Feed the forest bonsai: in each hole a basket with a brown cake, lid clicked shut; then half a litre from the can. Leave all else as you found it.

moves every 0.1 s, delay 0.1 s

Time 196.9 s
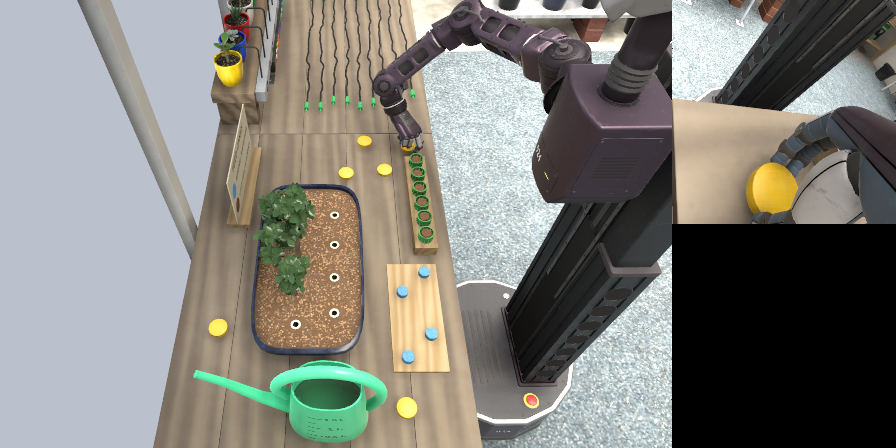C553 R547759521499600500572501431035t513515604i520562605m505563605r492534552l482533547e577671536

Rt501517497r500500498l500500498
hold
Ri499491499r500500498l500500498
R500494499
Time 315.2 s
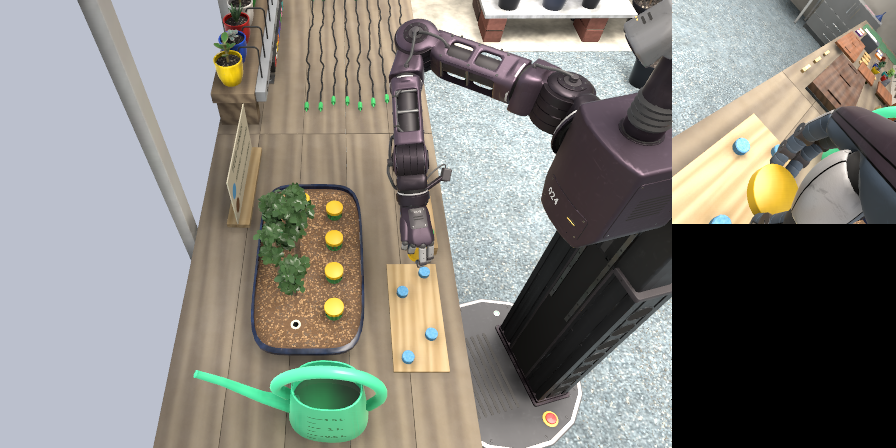C553 R541720407501600501523501403035t512514604i520561605m505562605r491536547l482535543e541655490

R520516547500486500500
R520518546500486500500
R519519542500487500500
R516518536500488500500
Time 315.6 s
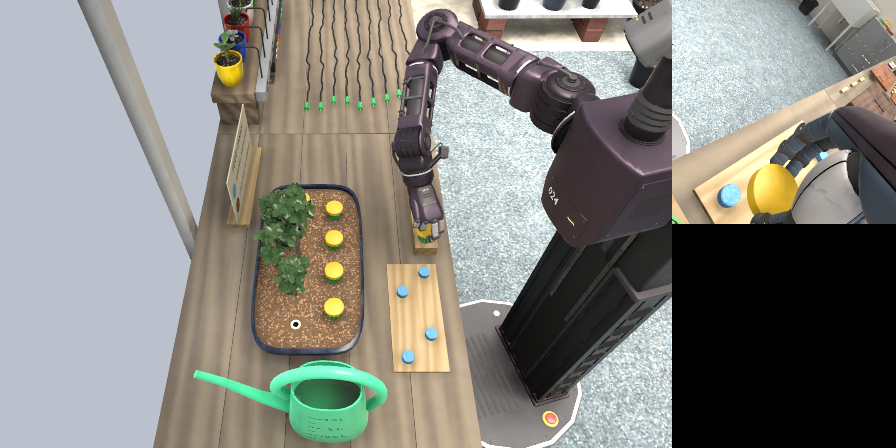C553 R548727425500600500540500409035t512514604i520561605m505562605r491536547l482535543e555658503

R511516528500490500500
R507513519500492500500
R503509511
R501504504501498500500
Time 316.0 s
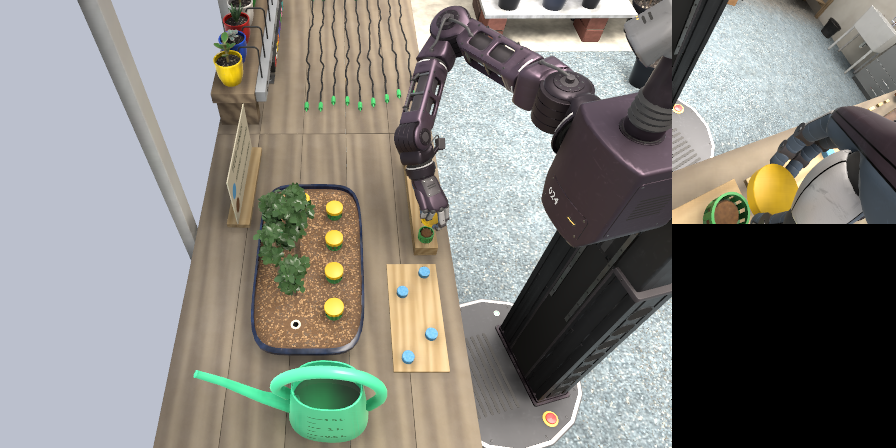C553 R552733435500600499550499414035t512514604i520561605m505562605r491536547l482535543e561660507

hold
hold
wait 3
R499499498
hold
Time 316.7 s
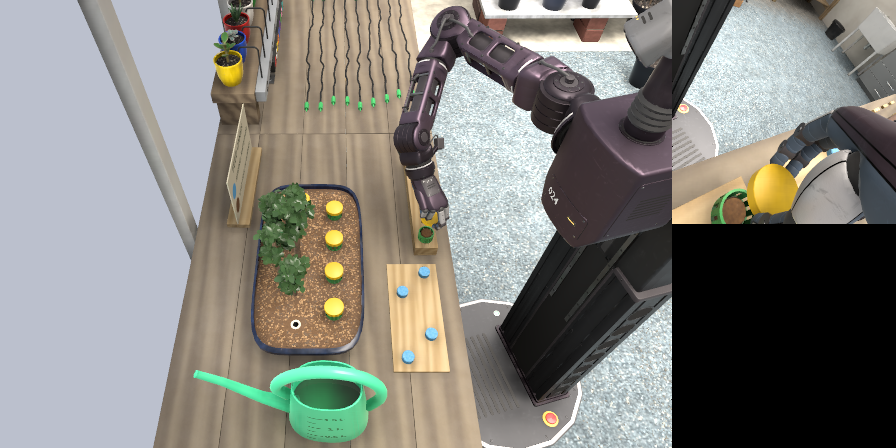C553 R551733435500600500551500414035t512514604i520561605m505562605r491536547l482535543e561660507

R500500499
hold
hold
hold
R500509499
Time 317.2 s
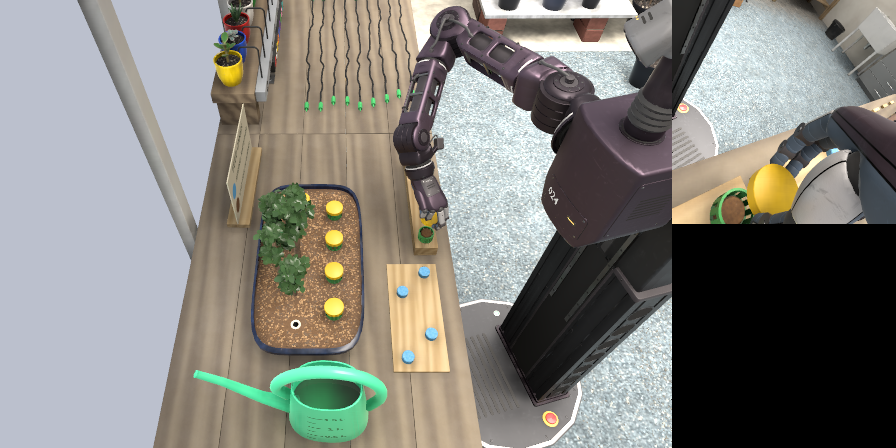C553 R551733435500600500551500414035t512514604i520561605m505562605r491536547l482535543e561660507

R500519499
R500523499
R501521499
R501517499
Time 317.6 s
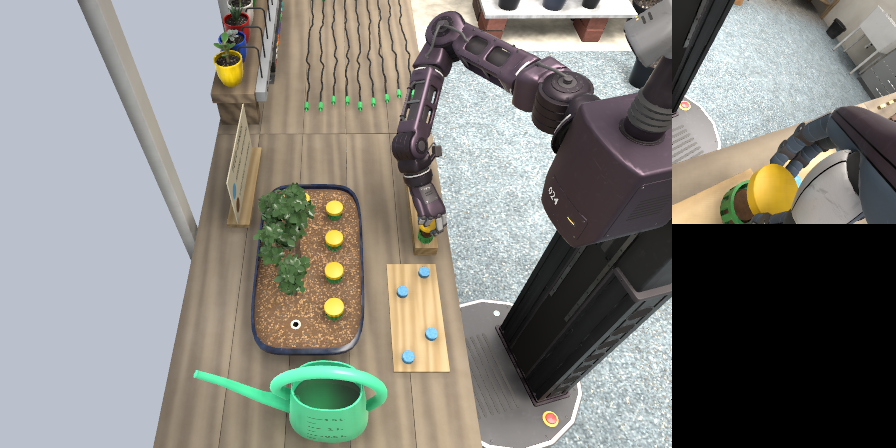C553 R551741435500600500551500414035t512514604i520561605m505562605r491536547l482535543e558662505

R501513500
R501509500e495500497
R500506499t502513498i499493499m500493498e495499497
Rt501505500i500498500m500498500e498500499
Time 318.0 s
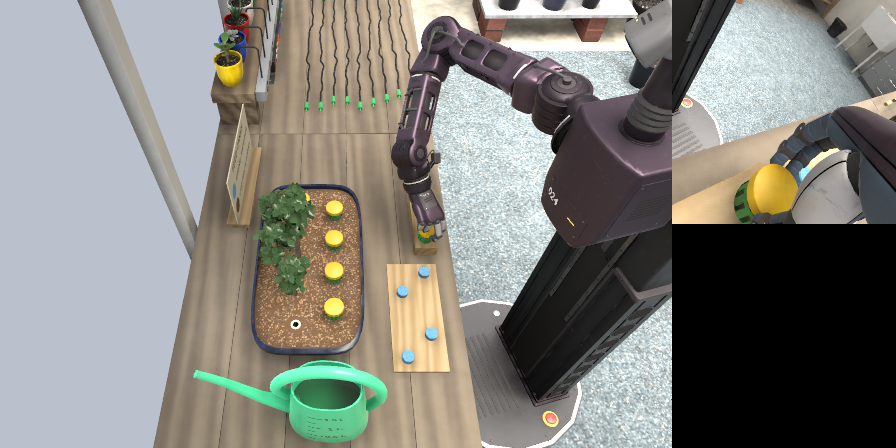C553 R551745435500600500551500414035t513514604i520561605m505563605r491536547l482535543e556663503

R500501499t500499500i500501500m500501500
Rt499497500i500503500m500503500
Rt499496500i500505500m500505500
hold
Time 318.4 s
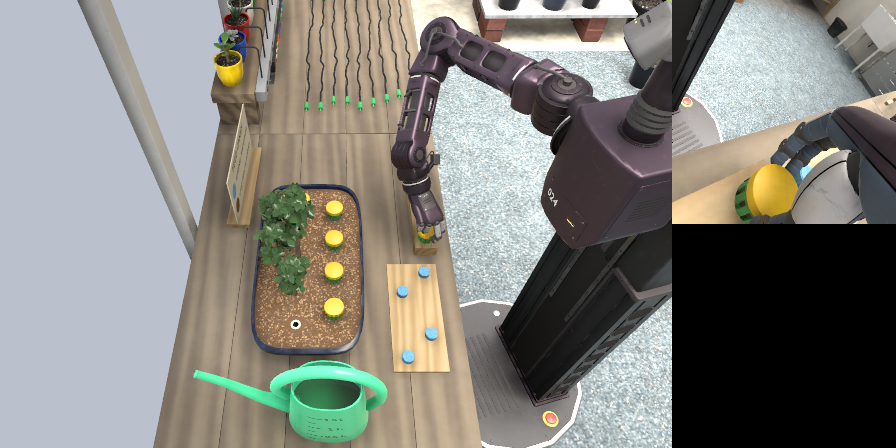C553 R551746435500600500551500414041t512511605i520564605m505565605r491536547l482535543e556663503

Rt500498500i500504500m500503500r500500501l500500501
Rr500497503l501498502
Rr500499505l500498504
Rr500499503l500499503
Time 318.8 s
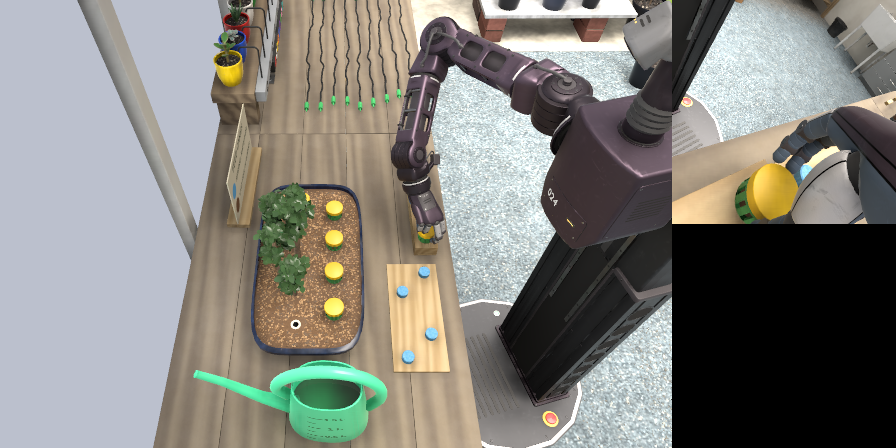C553 R551746435500600500551500414046t512510605i520568605m505568605r492534550l482533545e556663503

Rr500500502l500500502
Rt500501500r500500502l500501503
hold
Rr500500502l500500502
R501496499t500501500m500499500r500500502l501499502
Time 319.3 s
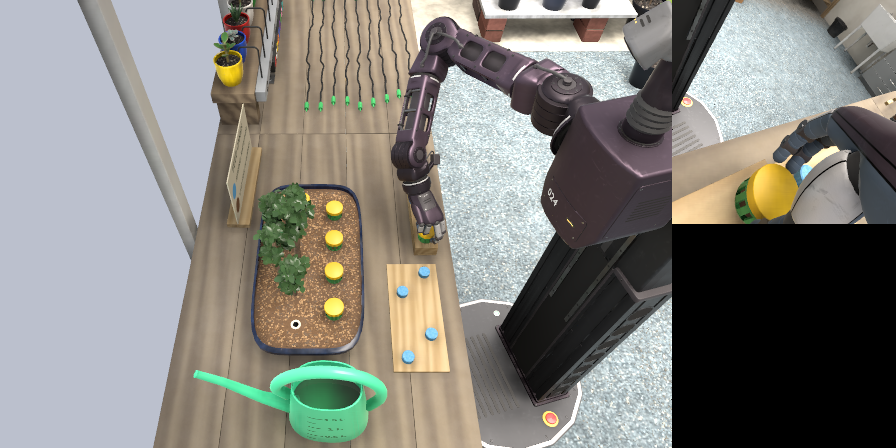C553 R551746435500600500551500414045t512510605i520568605m505568605r492534553l482534549e556663503

R500490499
R500487499t500512500i500488500m500488500r500500502
R501489499m500488500
R500493499t500512500i500488500m500489500
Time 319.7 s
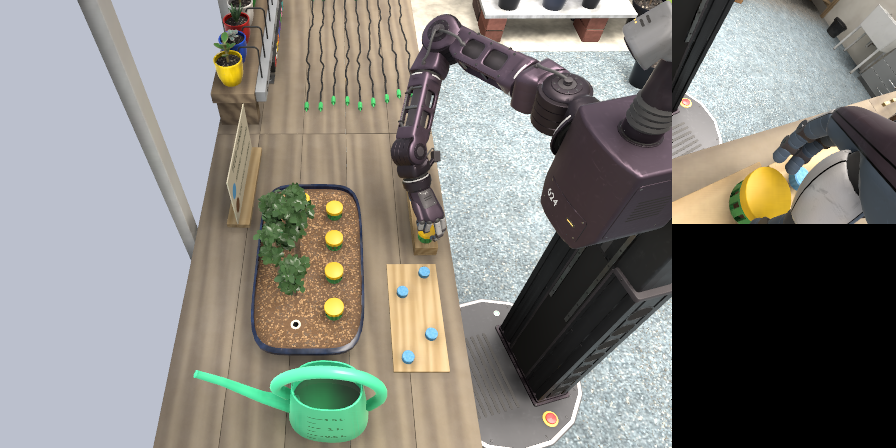C553 R551742435500600500551500414035t512515605i520563606m505563606r492534555l482533550e557662505

R500496499t501507498i499496499m500496498
R500499499t503525491i498487496m499487495r500500498l500500498
R501503499t501508498i499495499m500495499r500500499l500500499
R501505499t502520492i499489497m500489496r500500498l500500498
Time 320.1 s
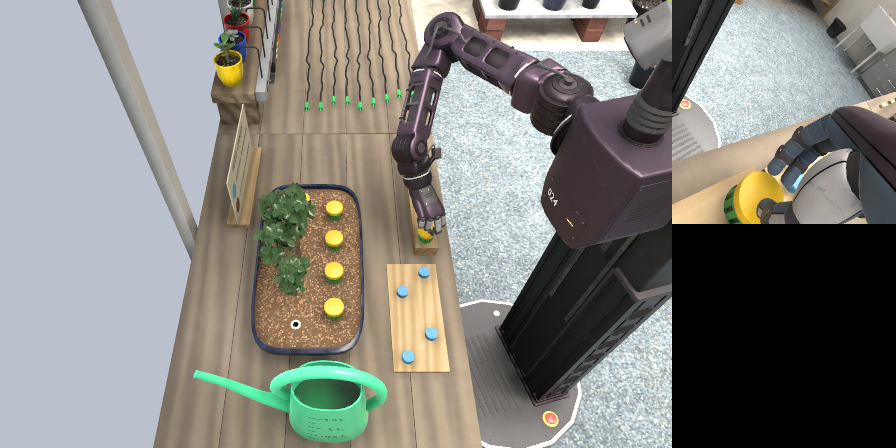C553 R551741435500600500551500414004t514534601i519550603m505550603r492534555l482533549e558662505

R500507499t498488504i501506502m501506503r500500501l500500501
R500508499
R500509499m500508503
R501510500t499490503i501506502m500505502
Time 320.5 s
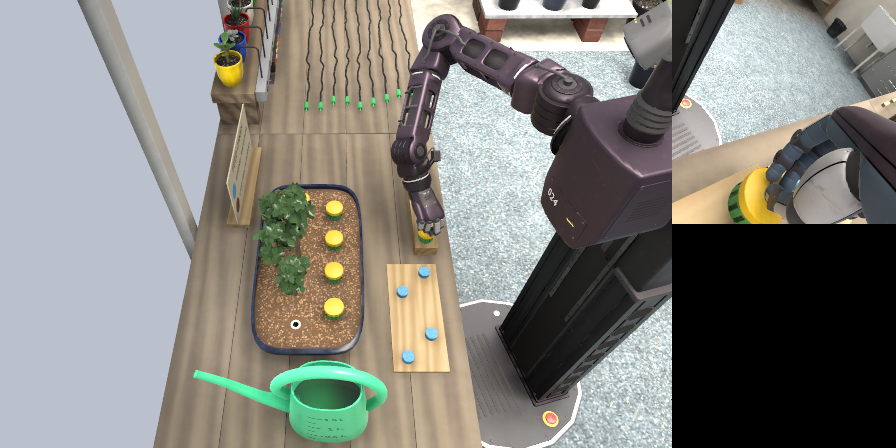C553 R551743435500600500551500414007t513532602i520552604m505550604r492534555l482533550e557663504

R500512500t499490503i500502501m500506502
R500513500t499488503
Rt499487504i500499500m500507503
R500510500t499485504
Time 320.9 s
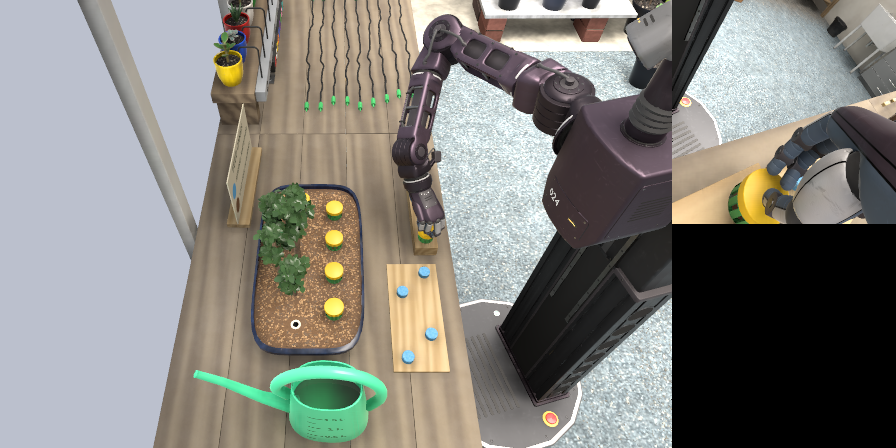C553 R551743435499600500551501414009t513532602i520555606m505551603r492534555l482533550e556663504

R500504500t499484505m500508504
R500500500t499468503i500512500m500522503
R500496501t500462501i500515500m500523500
R500495500t500472498m500512499
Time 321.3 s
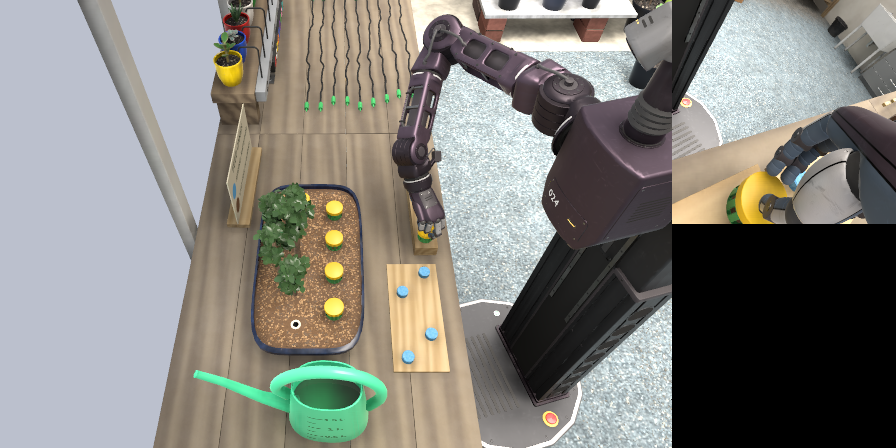C553 R551742435500600500551500414047t512506606i520563606m505570607r492534555l482533550e557663505

R501494499t500498498m500501498
R501496498t500510500m500495499
Rt500512501
Rt500507500
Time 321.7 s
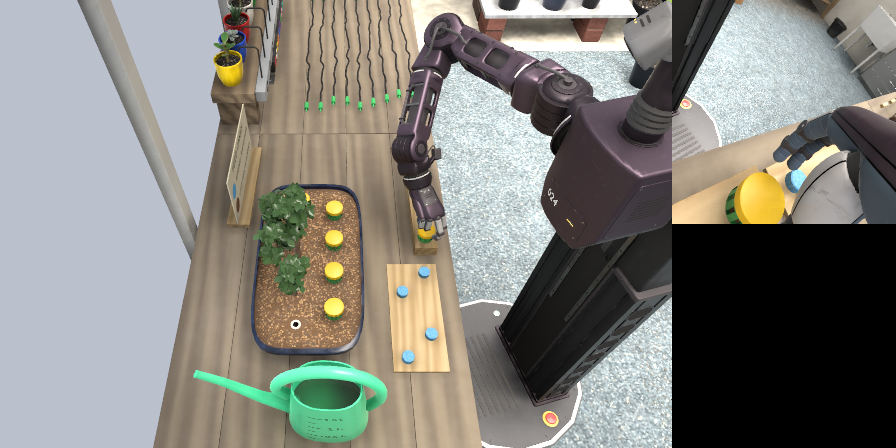C553 R551741435500600500551500414053t513504604i520569606m505571605r492534555l482533550e558662505

Rt500503500
hold
R501500499499499501500
R501500500496499506500
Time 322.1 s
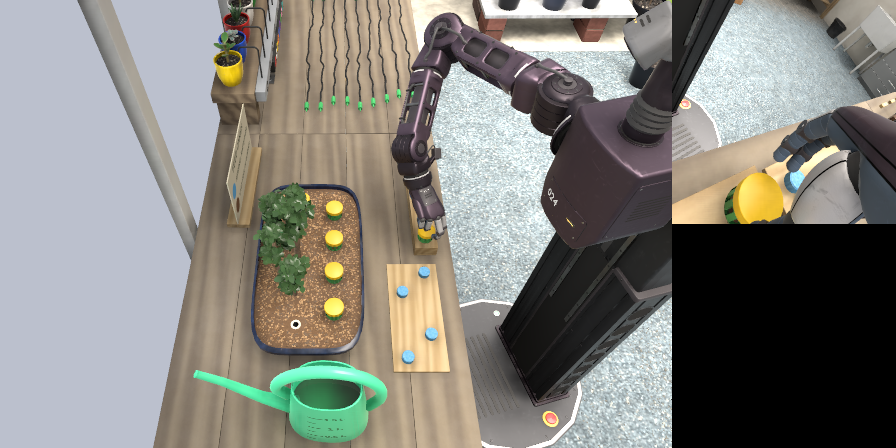C553 R551741435500600500551500414048t513509605i520569606m505570605r492534555l482533550e558662505

R502499500493500512500
R503499501491500516500
R503500501491500516500
R503504500495500510500
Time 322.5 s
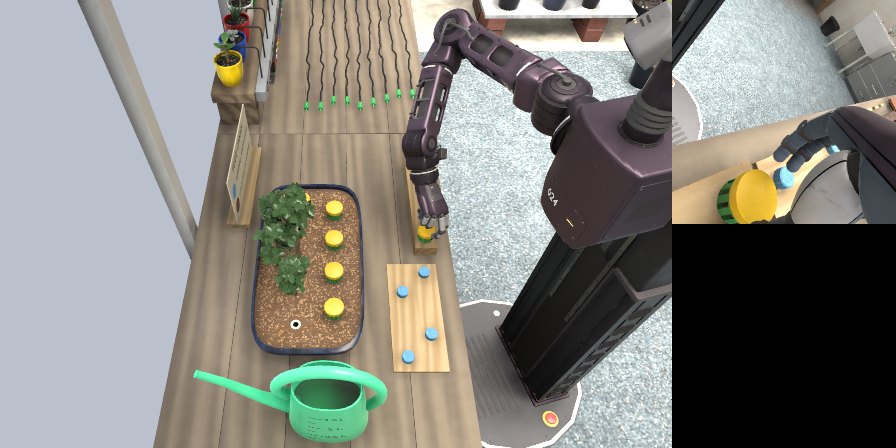C553 R551741435481597488551500414048t513509605i520569606m505570605r492534555l482533550e566662510

R502509500498500504500
R501511499
R500511499
R500508499
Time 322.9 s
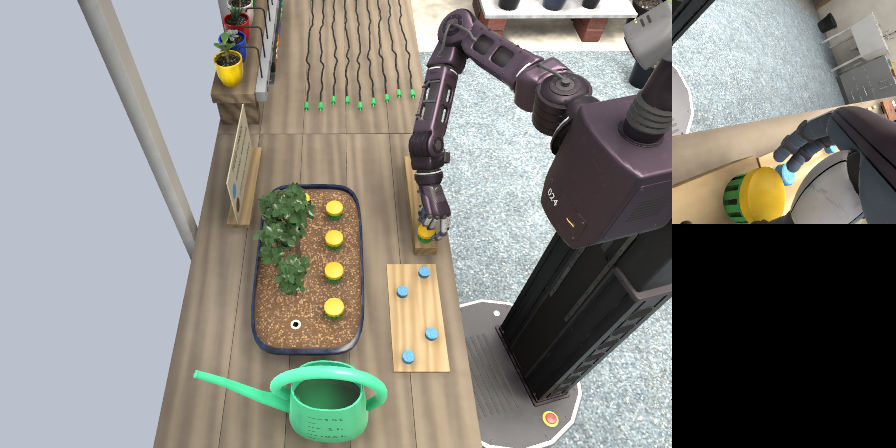C553 R551744435478597486551500414048t513509605i520569606m505570605r492534555l482533550e566663510

R500505499
hold
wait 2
Rt500505500i500496500m500495500
hold
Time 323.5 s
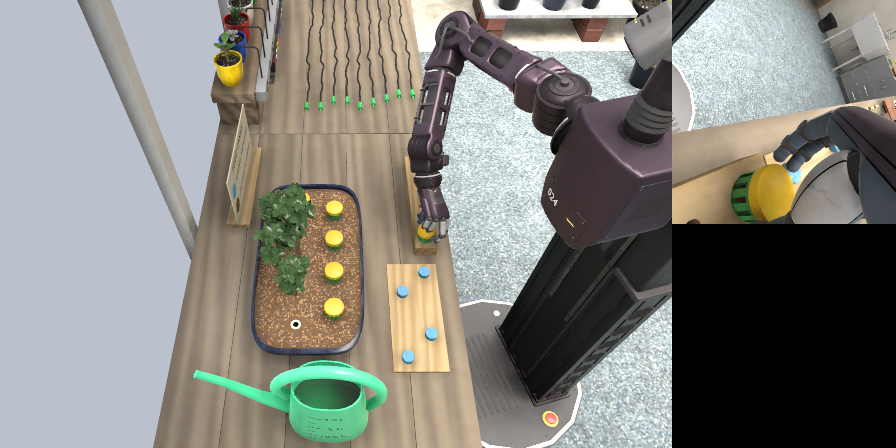C553 R551746435478597486551500414048t513509605i520569606m505570605r492534555l482533550e565664509

Ri500495500m500495500
Rt500504500i500494500m500495500
Rt500504500i500494500m500495500
Rt500499500i500494500m501500500
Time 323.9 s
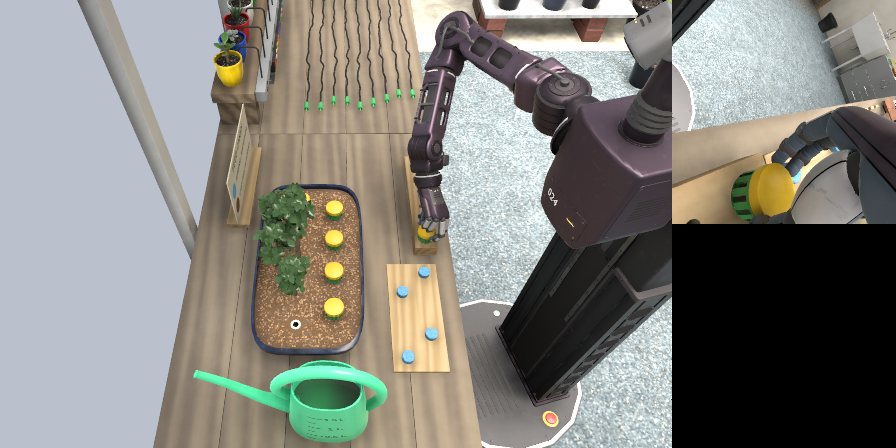C553 R551746435478597486551500414038t513513605i520563606m505564605r492534555l482533550e565664509

Rt500504499i499498499m500499499
Rt501511499i499496499m500496499r500500498l500500498
Rt501518497i499493498m499492498
Rt501518497i499492498r500500497l501500498
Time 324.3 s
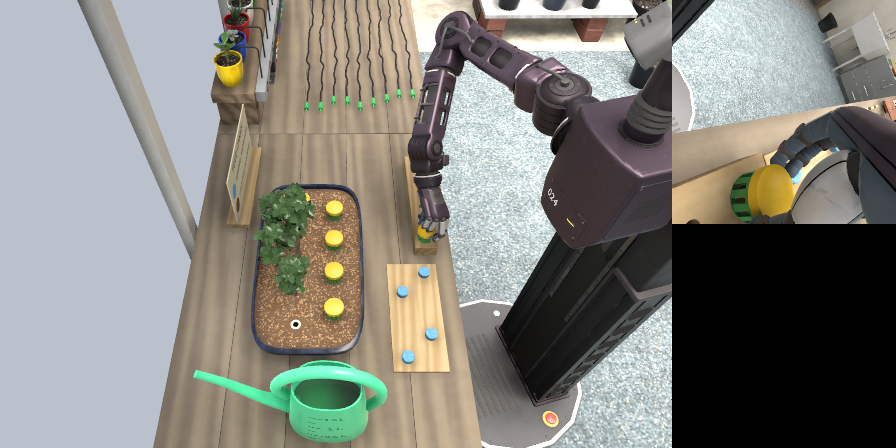C553 R551746435478597486551500414036t513514604i520562605m505563605r492534554l482533549e565664509

Ri499490498m500491498l501501498
Rt501517496r500500498
Rr500500498l500500498
Rt501518496r500500498l500500498
hold
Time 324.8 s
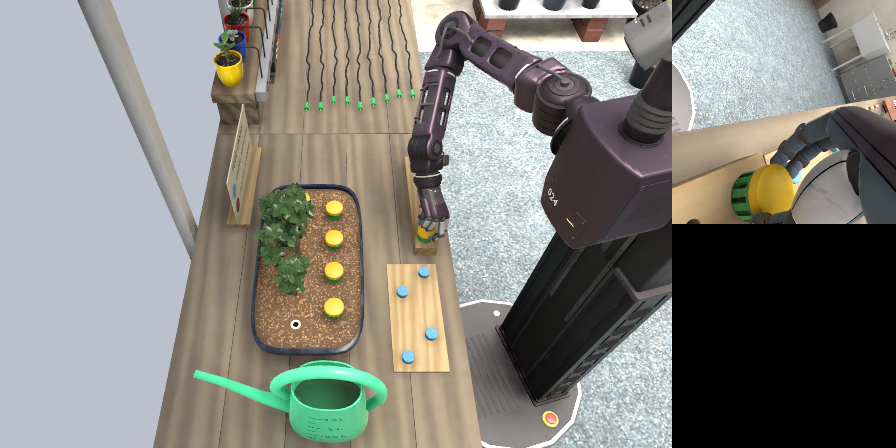C553 R551746435478597486551500414035t512514604i520561605m505562605r492534551l482533546e565664509

R501498499r500500498l500500498
R501492499
R500484499
R500474499r500501499l500501499
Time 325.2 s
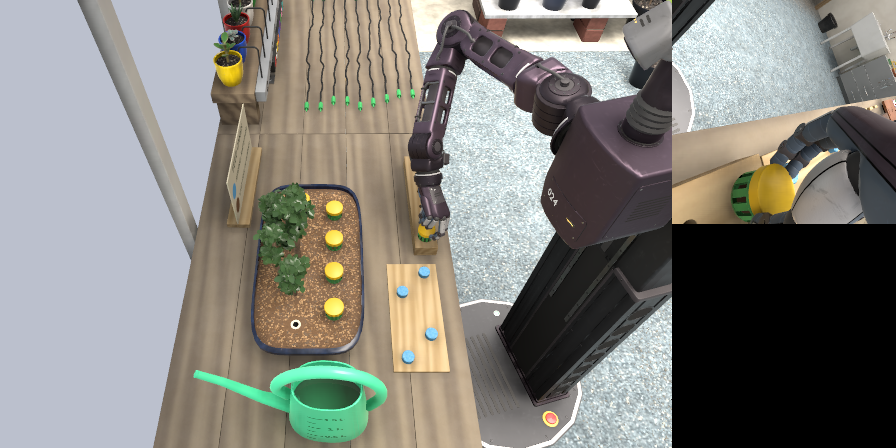C553 R551741435478597486551500414035t512515604i520561605m505563605r492533549l482533544e567663510

R501470499
R501478499
hold
Rr500501499l500501499
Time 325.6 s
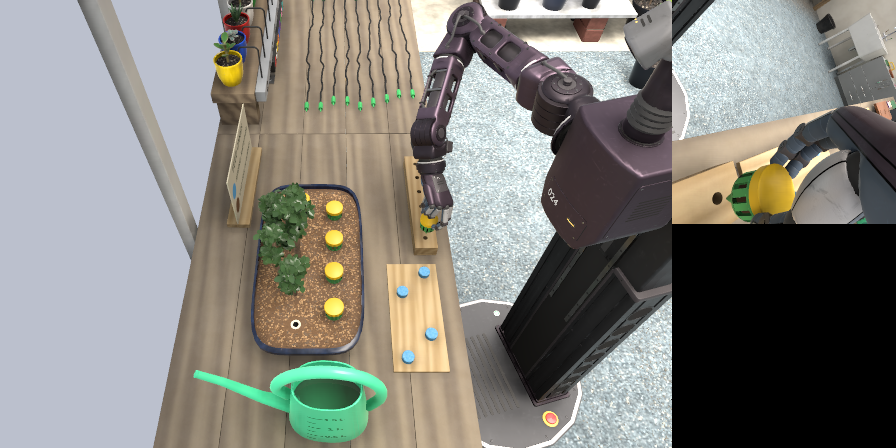C553 R552734435478597486551500414035t512514604i520561605m505563605r492534548l482534544e571660512

hold
hold
hold
R500491498500501500500r499501499
R496481495500503500500
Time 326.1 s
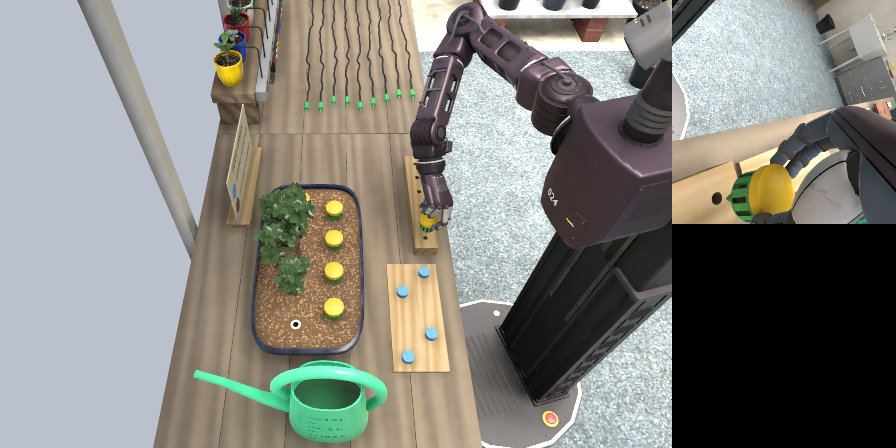C553 R551734435478597486551500414035t512515604i520561605m505563605r492535547l482535543e571660513

R485476487500506500500
R474478478500510500500
R465481470500512500500
R461484466500513500500
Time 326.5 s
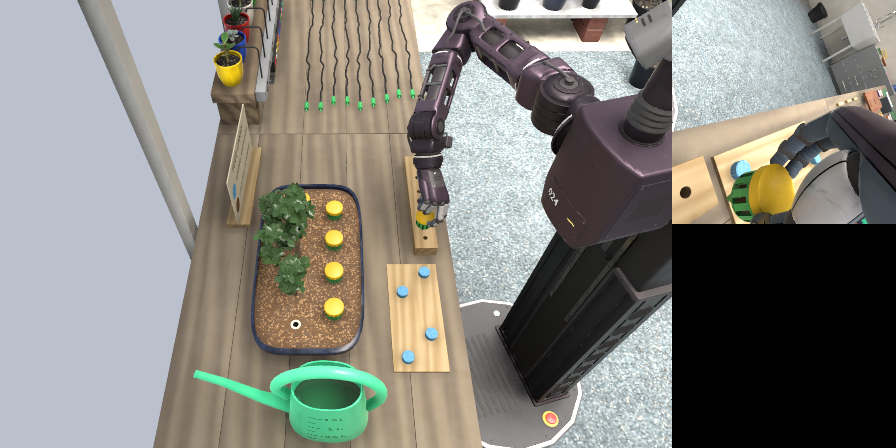C553 R545725429477597489542500409035t512514604i520561605m505563605r491536547l482535543e565659510

R460486464500513500500
R461488464500513500500e461495473
R463489462500513500500e462495470
R463489461500513501500e464493468
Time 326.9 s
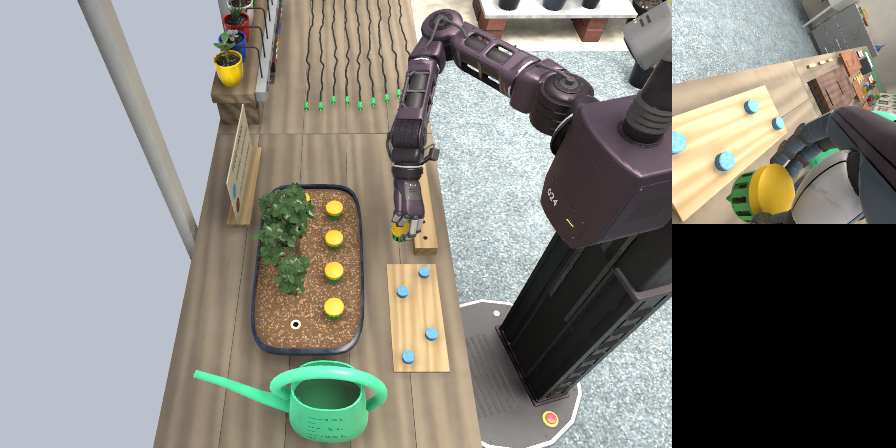C553 R529720415476597493526500403035t512515604i520561605m505563605r491536547l482535543e549658498

R464489460500514501500
R465489459500515501500
R465489459500516501500
R464488461499517501500t502517496m500491497
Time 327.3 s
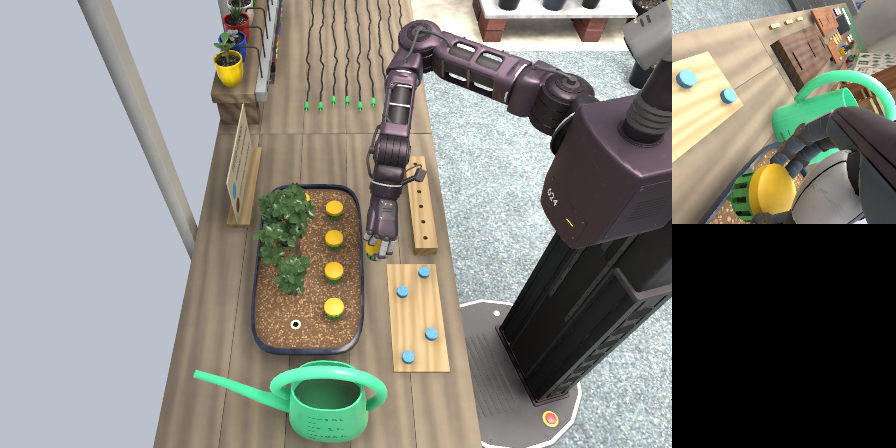C553 R514716399474597499506500400035t512515604i520561605m505563605r491536547l482535543e536656483

R462488464499517501500
R460488467500518500500
R457489471500518500500e484496462
R454492474500518501500e486495461
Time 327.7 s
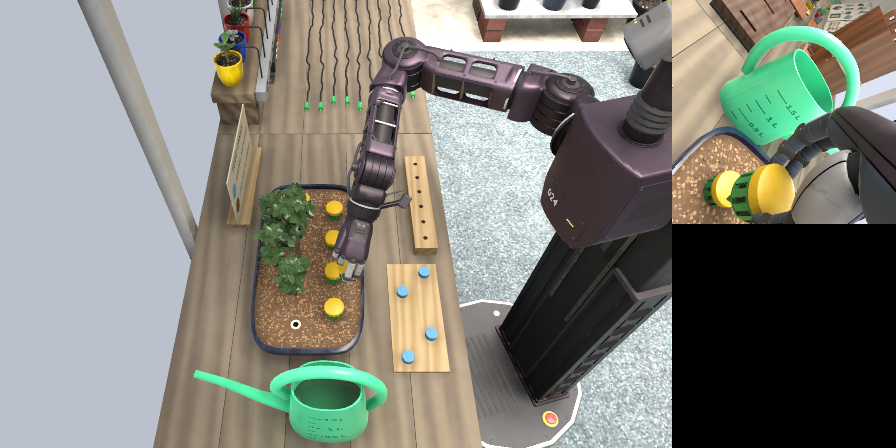C553 R499711385475597504482500402035t513514604i520561605m505562605r491536547l482535543e528655467

R453502477500518501500
R456512480500517501500
R465522484500514501500
R475526488501510501500
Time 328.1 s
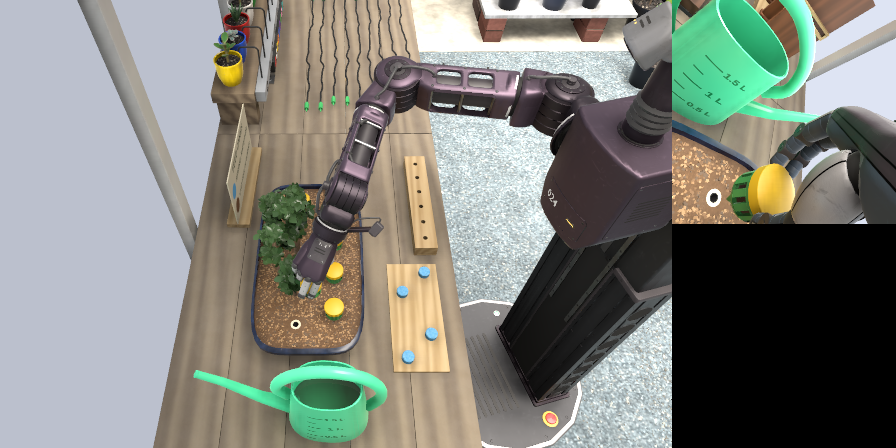C553 R481713375477597510459499409035t513514604i520561605m505562605r491536547l482535543e525658451

R485525493501507501500
R492519496500504501500
R498511498
hold
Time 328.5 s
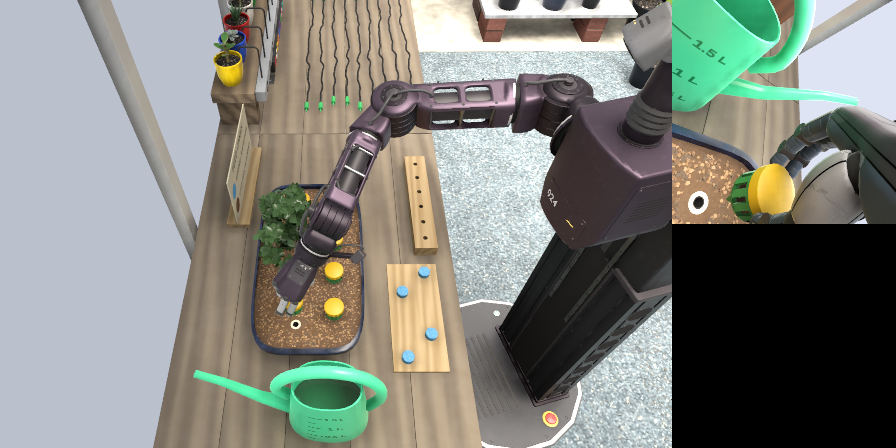C553 R475722372477597512452499412035t513514604i520561605m505562605r491536547l482535543e525663446

hold
hold
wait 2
R502499500
hold
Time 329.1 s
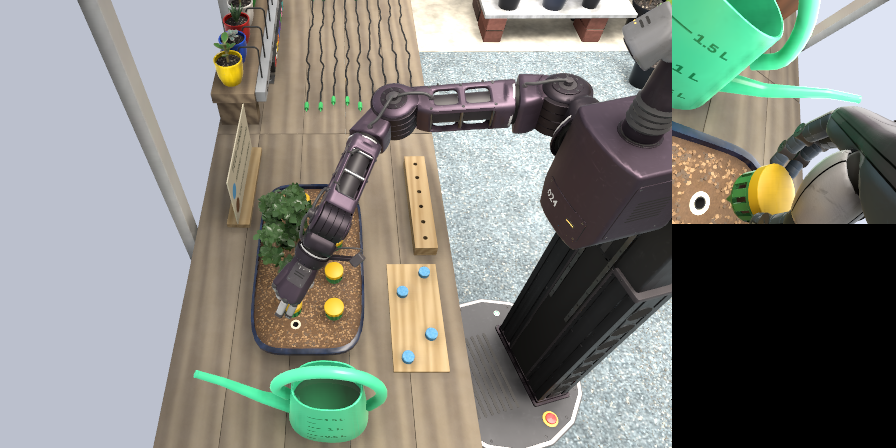C553 R475722372477597512452499412035t513514604i520561605m505562605r491536547l482535543e525663446

hold
hold
R501508500501501500500
R501517500
R501523499
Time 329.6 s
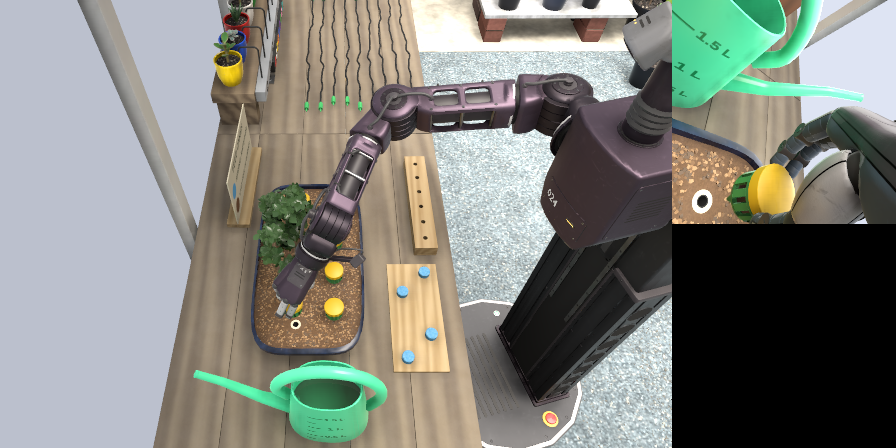C553 R475725373477597513451500413035t513514604i520561605m505562605r491536547l482535543e525665445

R501522499
R502522499
R501520500e501508495
R501518500
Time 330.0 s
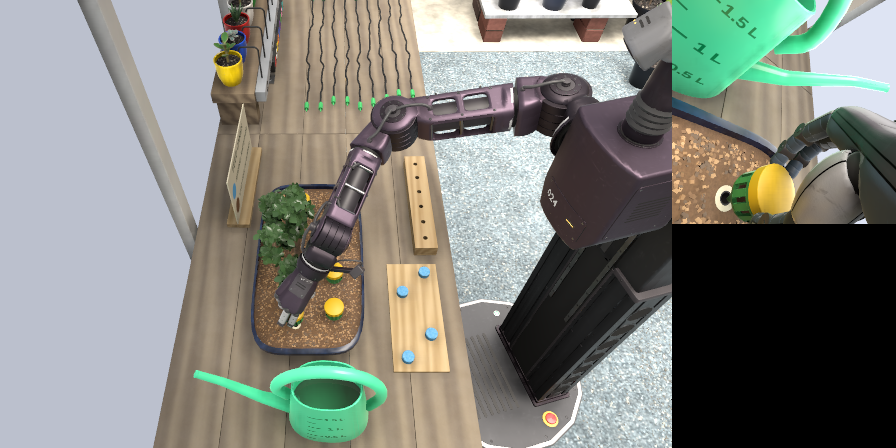C553 R475734373478597513451500413035t513514604i520561605m505562605r491536547l482535543e525670443

R501514499
R502511499
R501508500t501513498i499493499m500494498
R501504500t500505500i500498500m500498500
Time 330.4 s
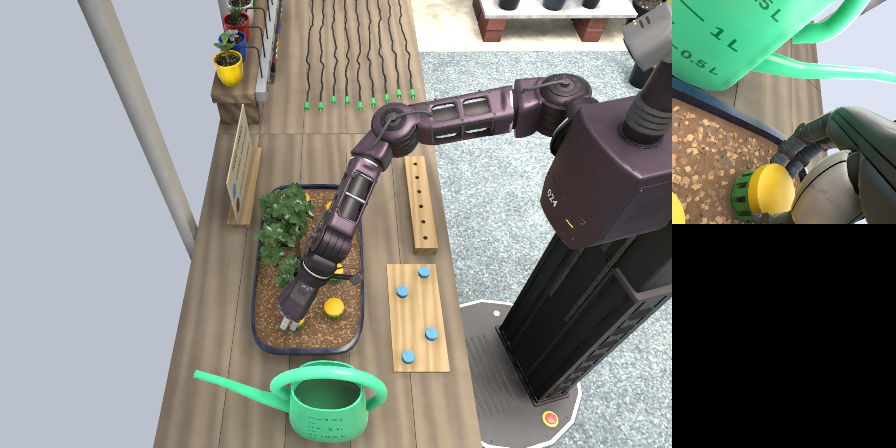C553 R475740373477597513451500413035t513514604i520561605m505562605r491536547l482535543e526673442

Rt500499500i500501500m500501500
Rt500497500i500503500m500503500
Rt500495500i500505500m500505500
Rt500495500i500507500m500506500r500499503l500499503
